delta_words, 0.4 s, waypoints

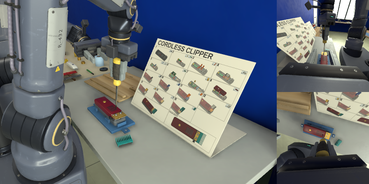R -77 270 688, -12 99 11, 82 16 -55, 29. L -160 254 823, 55 26 -79, -82 0 -57, 42. Base. Camera 469, -1 44 90, 100 3 0

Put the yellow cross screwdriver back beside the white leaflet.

R left 2 down 5 away 6 tipaway 11 cw 4 tipleft 11 close 17 L right 0 B500500500
